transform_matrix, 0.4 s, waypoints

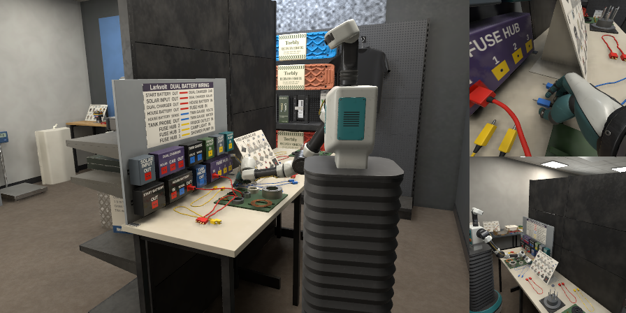R 544 -503 865, 56 -14 -82, -22 -97 1, 15, tips 15 26 125, 15 68 125, 7 43 75, -10 40 66, -21 39 60. Base. Camera 126 1383 1453, 21 -95 -21, -98 -21 -2
matrix: 0.798 -0.224 0.559 0.544 -0.175 -0.974 -0.141 -0.503 0.576 0.015 -0.817 0.865; gripper: 0.015; thumb: 0.015 0.026 0.125; index: 0.015 0.068 0.125; middle: 0.007 0.043 0.075; ring: -0.010 0.040 0.066; little: -0.021 0.039 0.060
base: 0.000 0.000 0.000

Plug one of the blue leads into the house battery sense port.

matrix: 0.780 -0.185 0.597 0.544 -0.143 -0.983 -0.119 -0.504 0.609 0.007 -0.793 0.866; gripper: 0.003; thumb: 0.015 0.035 0.125; index: 0.016 0.061 0.125; middle: 0.006 0.043 0.075; ring: -0.010 0.041 0.066
